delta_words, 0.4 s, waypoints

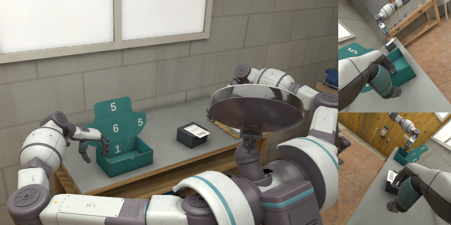R 304 824 1630, -8 99 7, -86 -3 -50, 66, tips 22 15 153, 30 101 155, 6 102 155. L -269 873 1301, 15 98 16, -81 22 -55, 54, tips 21 -21 153, 30 -95 154, 6 -95 154. Base. Camera 1784, 2 45 89, 100 -5 0

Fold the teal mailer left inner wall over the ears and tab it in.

R right 79 down 18 away 66 tipaway 1 cw 1 tipleft 1t500500500i500501500m500499500 L down 24 tipaway 0 open 1t500500500i500500500m500499501 B500500500
